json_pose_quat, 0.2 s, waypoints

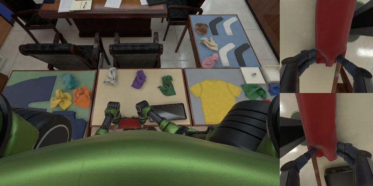R 221 -18 797, 0 0 -100, 100 0 0, 53, tips 0 -36 146, 12 34 146, -12 34 147. L 218 185 797, 0 0 -100, -100 0 0, 52, tips 0 35 146, 12 -34 146, -12 -34 147. Base. Head 0 69. Camera 87 0 1808, 36 0 -93, 0 -100 0
{"right": {"position": [0.221, -0.018, 0.797], "rotation": [0.001, 0.706, 0.708, 0.001], "gripper": 0.053, "thumb": [0.000, -0.036, 0.146], "index": [0.012, 0.034, 0.146], "middle": [-0.012, 0.034, 0.147]}, "left": {"position": [0.218, 0.185, 0.797], "rotation": [0.000, 0.709, -0.705, 0.001], "gripper": 0.052, "thumb": [0.000, 0.035, 0.146], "index": [0.012, -0.034, 0.146], "middle": [-0.012, -0.034, 0.147]}, "base": [0.000, 0.000, 0.000], "head": [0.000, 1.198]}

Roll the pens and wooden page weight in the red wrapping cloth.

{"right": {"position": [0.221, -0.018, 0.796], "gripper": 0.045, "thumb": [0.000, -0.030, 0.145], "index": [0.012, 0.029, 0.145], "middle": [-0.012, 0.029, 0.146]}, "left": {"position": [0.218, 0.185, 0.796], "rotation": [0.000, 0.709, -0.705, 0.002], "gripper": 0.044, "thumb": [0.000, 0.028, 0.145], "index": [0.012, -0.030, 0.146], "middle": [-0.012, -0.029, 0.147]}}
